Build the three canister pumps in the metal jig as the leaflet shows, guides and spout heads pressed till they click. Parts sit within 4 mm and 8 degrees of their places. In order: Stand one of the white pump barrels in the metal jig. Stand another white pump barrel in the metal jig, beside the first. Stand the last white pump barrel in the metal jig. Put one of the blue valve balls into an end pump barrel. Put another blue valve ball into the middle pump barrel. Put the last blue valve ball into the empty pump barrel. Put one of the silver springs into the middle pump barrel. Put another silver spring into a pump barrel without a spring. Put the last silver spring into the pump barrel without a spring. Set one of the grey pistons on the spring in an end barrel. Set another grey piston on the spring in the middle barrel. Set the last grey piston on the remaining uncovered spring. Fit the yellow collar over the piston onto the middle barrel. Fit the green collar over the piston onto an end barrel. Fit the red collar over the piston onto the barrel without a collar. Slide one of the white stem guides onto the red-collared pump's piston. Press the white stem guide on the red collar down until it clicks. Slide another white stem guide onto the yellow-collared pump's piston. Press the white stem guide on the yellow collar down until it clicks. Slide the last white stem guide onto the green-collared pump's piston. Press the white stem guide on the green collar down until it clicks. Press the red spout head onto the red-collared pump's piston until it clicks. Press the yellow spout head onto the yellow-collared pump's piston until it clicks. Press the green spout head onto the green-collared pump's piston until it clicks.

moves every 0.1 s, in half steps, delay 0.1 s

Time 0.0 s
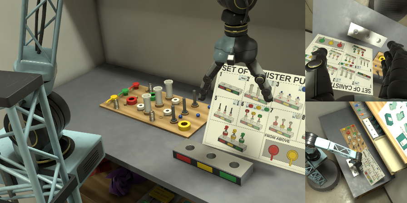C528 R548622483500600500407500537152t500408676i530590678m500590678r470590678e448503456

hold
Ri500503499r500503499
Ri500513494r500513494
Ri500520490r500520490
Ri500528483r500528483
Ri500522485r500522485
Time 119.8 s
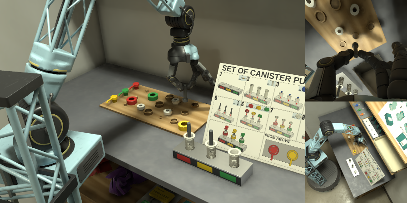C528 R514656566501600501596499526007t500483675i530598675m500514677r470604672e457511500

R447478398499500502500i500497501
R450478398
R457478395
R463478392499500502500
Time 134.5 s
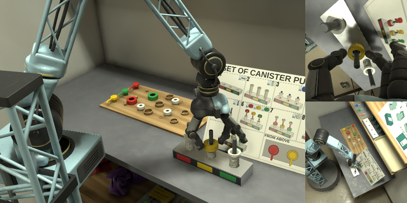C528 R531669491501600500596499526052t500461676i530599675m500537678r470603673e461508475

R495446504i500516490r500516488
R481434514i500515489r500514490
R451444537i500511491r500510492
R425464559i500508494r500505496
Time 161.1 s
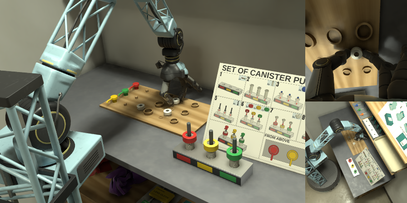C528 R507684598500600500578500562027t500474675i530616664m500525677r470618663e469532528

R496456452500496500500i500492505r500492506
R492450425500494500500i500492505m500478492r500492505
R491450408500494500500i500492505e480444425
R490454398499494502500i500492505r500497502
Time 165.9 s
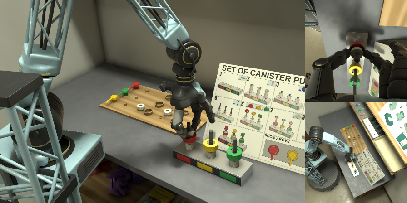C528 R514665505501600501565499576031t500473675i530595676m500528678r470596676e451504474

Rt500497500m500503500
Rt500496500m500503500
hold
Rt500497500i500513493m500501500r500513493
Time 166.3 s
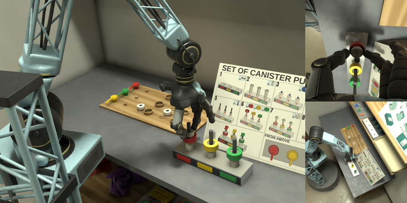C528 R514665505501600501565499576037t500470676i530595676m500530678r470596676e451504474

R500498500t500502500i500530481m500498500r500529481
R500490500t500506500m500495500
R502482501t500510500m500491500
R502480501t500504500m500490500
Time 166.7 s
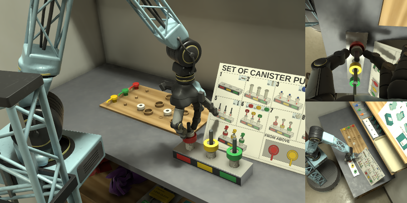C528 R514663505501600501565499576029t500474676i530623658m500526678r470623659e450504474

R502482501t500504500m500496500
Rt500503500m500496500
R500498500i500499500m500497499r500499500
R499506502t500507498i500497503m500490497r500496504
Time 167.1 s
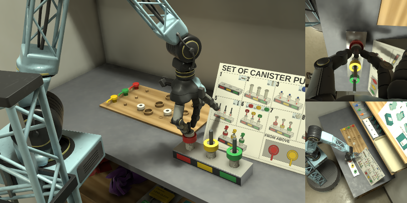C528 R514661505501600501565499576018t500478676i530624657m500520678r470624658e448503474

R500506500t500501500i500501499m500499500r500501499
R500508500t500504499i500499501m500495499r500500501
R500508500t500504499i500495504m500494498r500493505
R500512500t500505499i500492507
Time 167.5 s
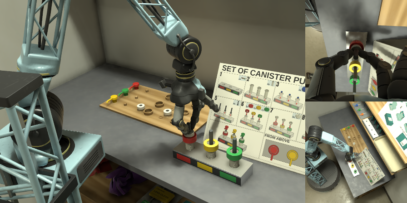C528 R514662505501600501565499576010t500481675i530620661m500515676r470622659e449503474

R500514500t500503499i500492506m500496499r500490508
R498516499m500498500
R498520499t500502500
Ri500496503m500496500r500501499
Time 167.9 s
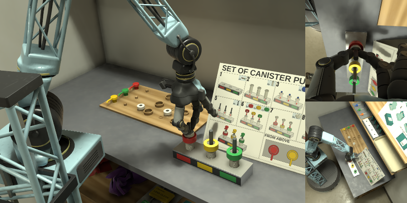C528 R515663505501600501565498576009t500482674i530612667m500515675r470610669e450504474

Rt500504499i500494504m500494499r500500499
Rt500505499m500492499r500499500
Ri500497502
Ri500497501r500505497
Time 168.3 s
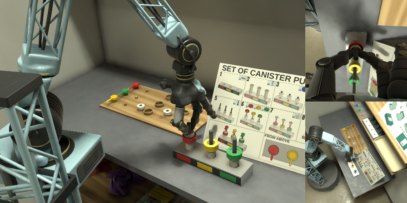C528 R515663505501600501565498576009t500482674i530606671m500514675r470604673e450504474

R498512499t500503499i500499500m500496499r500503498
R498502499t500500499i500501499m500501500r500502499
R497498498t500499500
Rt500499500m500501500
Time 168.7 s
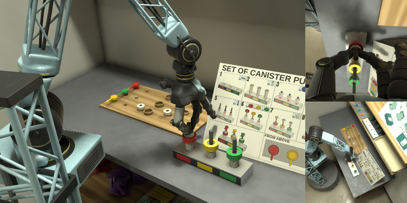C528 R514663505501600501565499576011t500481674i530606671m500515675r470605672e449504474

R500498500t500499500i500501500m500501500
Rt500498500i500502499m500502500r500502499
Rt500498500
R498498499t500498500i500502498r500504498
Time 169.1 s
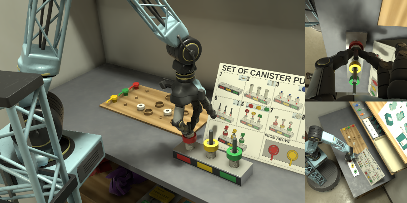C528 R514663505501600501565499576014t500480674i530608670m500517675r470606671e449504474

R500490500t500494501i500509493m500507502r500510493
R500476500t500490501i500513491m500511502r500513490
R500452500t500487501i500512491m500514502r500509493
R500432500t500489501i500508493m500511501
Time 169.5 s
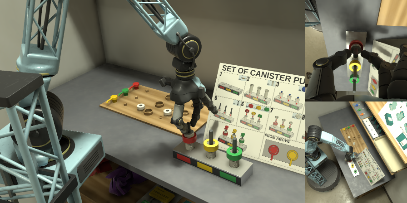C528 R514658505501600501565499576032t500471675i530619662m500527677r470615665e445502473

R497422505i500505496r500505496
R491426513500500500500t500496500
R479460539500498500500i500502498r500505496
R464504570499494502500r500505495
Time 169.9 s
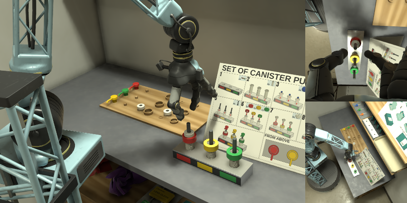C528 R512644508502600501564498577045t500465676i530625657m500533678r470620662e433499471

R457538591498490503500r500505495
R458544597498486503500i500504496
R463542596499488502500i500505496r500503497
R471544598500492500500
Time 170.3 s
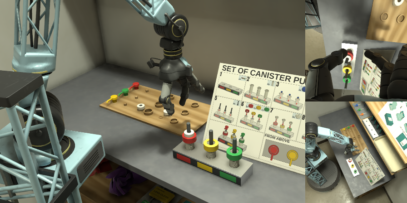C528 R504652526500600500558500581046t500464676i530621660m500533678r470619662e440501478

R477548600r500503497
R480550599i500501499r500506494e559528553
R486550598
R488552598
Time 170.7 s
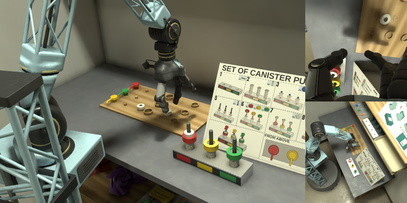C528 R500662547500600499557501582046t500464676i530625657m500533678r470618662e452507489

R490552599
R490550599
R491548590501498498500
R492546581
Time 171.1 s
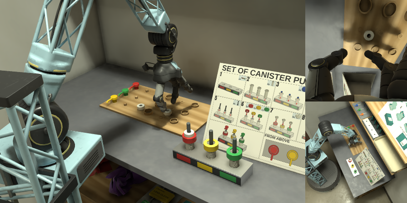C528 R499672566499600499557501582046t500464676i530625657m500533678r470619662e460515504

R494538561
R496528538
R499514516r500503497
hold
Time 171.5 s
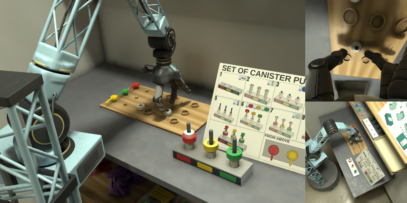C528 R498678575500600499557501582046t500464676i530625657m500533678r470619662e463520512

Rr500503497
R500500500r500503497
hold
R499502502r500505496
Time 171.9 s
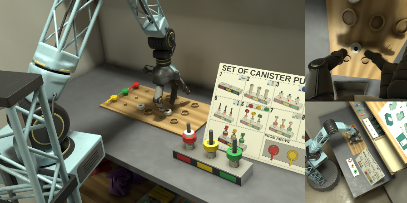C528 R498678575500600500557500582046t500464676i530625657m500533678r470616665e463520512

R497508501
R496518499
R498528499r500505496
R498530499t500502500m500498500r500504496
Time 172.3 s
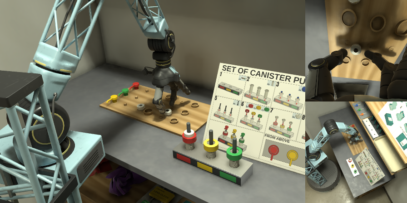C528 R497681575500600500557500582046t500464676i530625657m500533678r470621660e464521514

R500526500t500505500m500496500
R500518500r500503497
Rt500505500m500496500
Rt500505500m500496500
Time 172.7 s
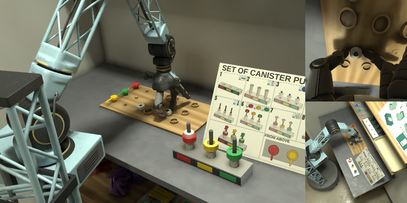C528 R497685576500600500557500582037t500469676i530625657m500529678r470621661e466523516

Rt500504500m500496500
Rt500504500m500496500
Rt500504500m500496500
Rt500503499i500499501m500495499
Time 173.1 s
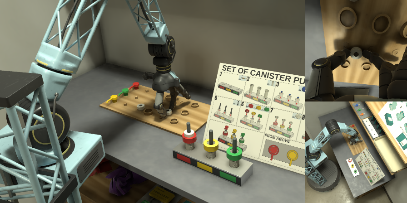C528 R497685576500600500557500582031t500472676i530625657m500526678r470621661e466523516

Rt500508497i500495504m500487496r500500499
Rt500513495i500493506m500479492r500496503
Ri500493506r500493505
R499490497t500514496i500492506m500479493r500494504
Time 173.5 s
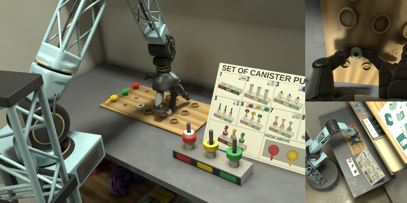C528 R497685576500600500557500582027t500474675i530619662m500525677r470613667e466523516

R498476492t500513496i500492506m500479493r500497502
R498460467i500492506r500499500
R497448438i500492505
R497444414i500493505
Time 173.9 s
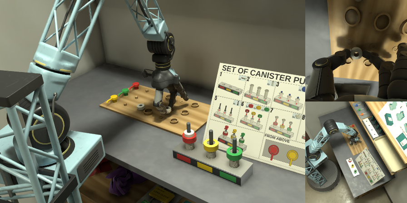C528 R497678569500600500556500583027t500474675i530609669m500525677r470603673e462518509

R496446401
R494452393i500496502
R493454390i500501499e456458414
R494456389500502500500e450460417
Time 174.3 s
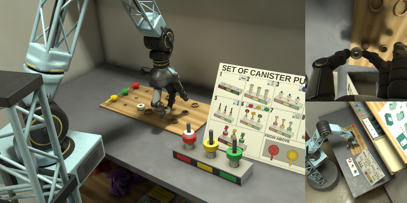C528 R496668549501600500556499583027t500474675i530604673m500525677r470602674e453508493

R498456391i500499501m500479492
R502456391
R511454392499500502500i500497501r500506496
R529454397i500503498
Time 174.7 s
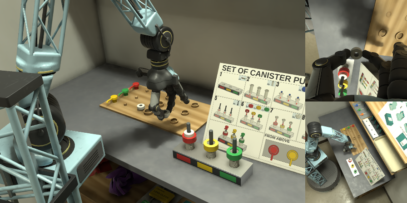C528 R496660527501600501557498582027t500474675i530603673m500525677r470602674e440501478

R550456406i500503498
R574460427499500502500i500498501
R594466444i500498501
R601472459
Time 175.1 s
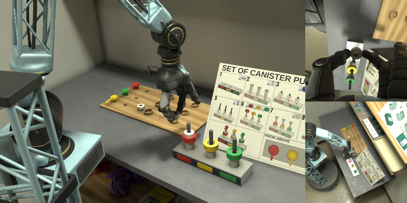C528 R509651511501600502557498582027t500474675i530603673m500525677r470603673e438500472

R598478464i500498501
R575488473
R548498481
R522504493i500498501
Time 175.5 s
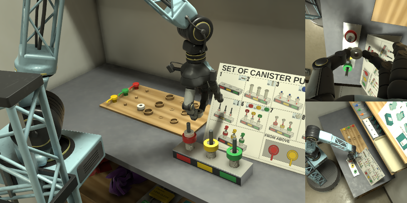C528 R524648505500600501557499582027t500474675i530602674m500525677r470603673e446502472

hold
R500500500
Ri500498501
hold
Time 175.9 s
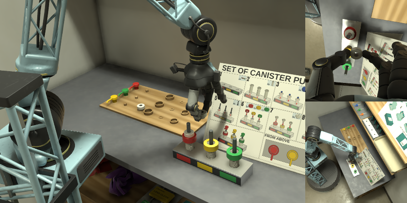C528 R525649505500600501557499582027t500474675i530600675m500525677r470603673e447503472

R501500498
R504500491
R508502481
R513504466
R517506456
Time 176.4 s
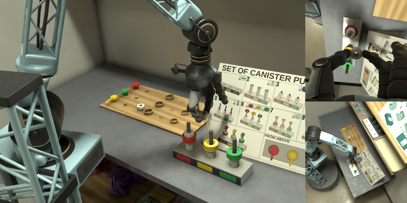C528 R527649501501600501557499582027t500474675i530599675m500525677r470603673e447503471

R519506450501500498500
R518506454
R513508466
R510510478
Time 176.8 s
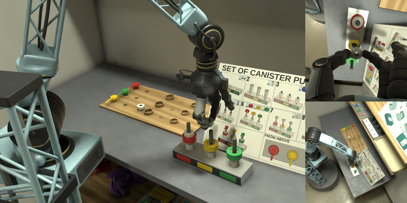C528 R530650492501600502557498582027t500474675i530599675m500525677r470603673e449503469

R504514491
R499516497
R499518502
R500522500
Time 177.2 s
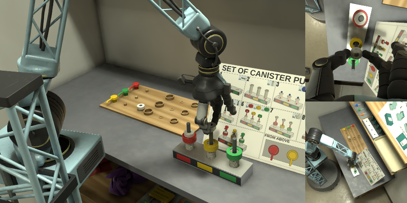C528 R531654491501600501557498582027t500474675i530599675m500525677r470603673e451504469

R500532500
R500540500
R500542500
R498536499
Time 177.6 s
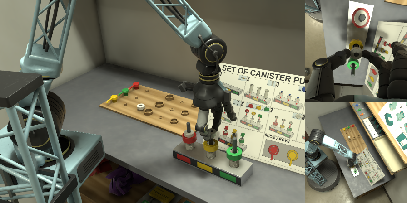C528 R531661491501600501557498582027t500474675i530599675m500525677r470603673e457506469

R498526499e521508497
R500516500e513506494
hold
hold
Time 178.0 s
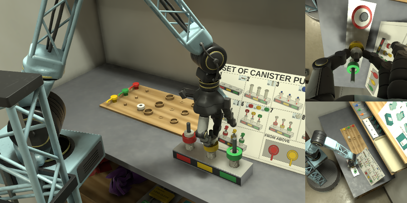C528 R531665491501600501557498582027t500474675i530599675m500525677r470603673e460507469

hold
Rt500508498i500499500m500487496r500503498
Rt500501500i500499500m500498500r500501500
Rt500499500i500501500m500501500
Ri500501500
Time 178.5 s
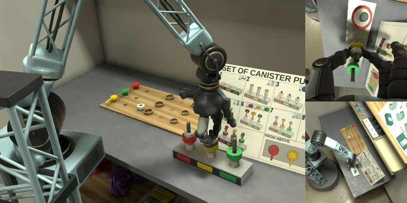C528 R531665491501600501557498582029t500473676i530598675m500526678r470603674e460507469

Rt500499499m500500499
Rm500500499r500498501
Rt500496500i500503498m500503500r500501499
Rr500503498
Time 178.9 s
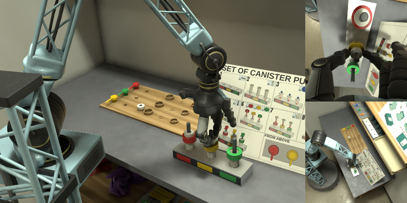C528 R531665491501600501557498582033t500471675i530600675m500528677r470602674e460507469

Ri500504498r500505497
Ri500513492r500511493
R500496500t500501501i500522484m500498501r500519485
R499488502t500505501m500494501
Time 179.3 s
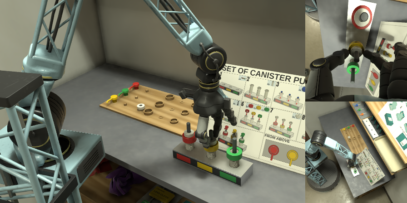C528 R531665491501600501557498582037t500469675i530613667m500529678r470614666e460507469

R499480502t500509500m500491500
R500480500t500505500m500494500
R500486500t500505500m500494500
Rt500501500m500498500
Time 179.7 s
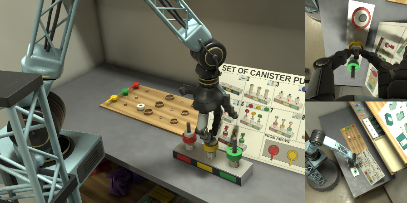C528 R531661491501600502557498582023t500475676i530624657m500522678r470619662e457506469

Rt500505498i500499501m500492497r500505496
R500504500t500502500i500501499m500498500r500506495
R500506500t500502500i500501500m500496499
R500508500t500506498i500496504m500491497r500500499
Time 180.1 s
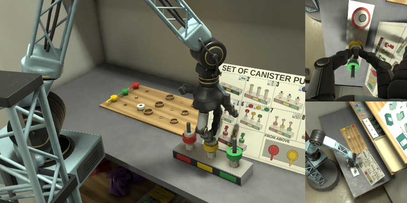C528 R531662491501600501557498582016t500478675i530625657m500517678r470623658e457506469

R498508499t500501501i500500499m500501501r500502498
R498512499t500500501r500502498
R500514500m500506502
R500518500i500505496m500506502
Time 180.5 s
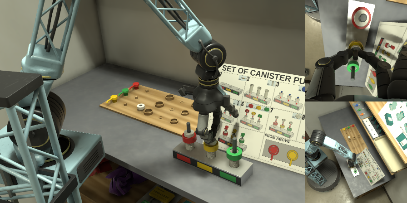C528 R531663491502600502557498582011t500480676i530620661m500514676r470625657e458507469

R500520500m500507503
R498518499m500508504
Ri500503497m500509504
Rt500503499i500501499m500502502r500498501
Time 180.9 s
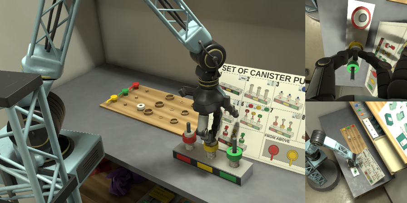C528 R531663491502600502557497582011t500480676i530623658m500515675r470625657e459507469

Rt500506498i500497502m500497500r500493506
Rt500508497i500493506m500494499r500493506
Rt500508497i500492507m500492498r500492506
Rt500510497i500493505m500490498r500492506
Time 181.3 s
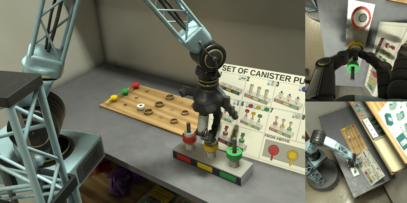C528 R531663491502600502557498582009t500481675i530615665m500514674r470617663e459507469

Ri500495504m500490498r500492506
Rt500510497i500494504m500489498r500492505
Ri500494504m500490498r500492505
Rt500507497i500496502m500492498r500492505
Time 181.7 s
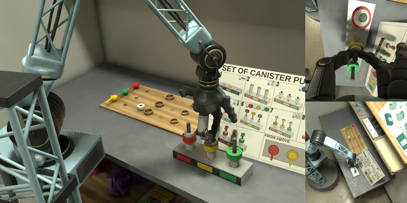C528 R531663491502600501557498582007t500482675i530608670m500513674r470607670e459507469

Rt500507498i500497502m500494499r500492505
R500510500t500504499i500499500m500496500r500497501
R500500500t500501500i500502499m500499500r500504498
R500496500t500499500m500501500r500506496
